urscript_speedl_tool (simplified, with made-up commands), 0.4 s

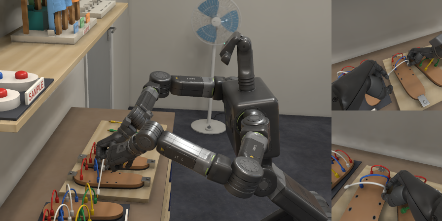R -206 856 1575, -9 88 -46, -99 -1 17, 0, tips 16 38 124, 16 58 125, 7 45 63, -10 43 56, -22 42 51. L -124 761 1411, 5 88 47, 99 0 -10, 9, tips 15 -29 124, 15 -64 126, 6 -43 74, -10 -40 66, -21 -39 59. Base. Camera 911, 1 37 93, 100 -3 0

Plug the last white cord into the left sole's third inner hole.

right: speedl(in_tool([0.006, 0.001, -0.001, 0.00, 0.00, 0.00]), a=5)
right: rq_move(255)
right: set_thumb([0.000, 0.000, 0.000])
right: set_index([0.000, 0.000, 0.000])
right: set_middle([0.000, 0.000, 0.000])
right: set_ring([0.000, 0.000, 0.000])
right: set_little([0.000, 0.000, 0.000])
left: speedl(in_tool([0.000, 0.000, 0.000, 0.00, 0.00, 0.00]), a=5)
left: rq_move(229)
left: set_thumb([0.000, 0.000, 0.000])
left: set_index([0.000, 0.000, 0.000])
left: set_middle([0.000, 0.000, 0.000])
left: set_ring([0.000, 0.000, 0.000])
left: set_little([0.000, 0.000, 0.000])
set_base([0.000, 0.000, 0.000])
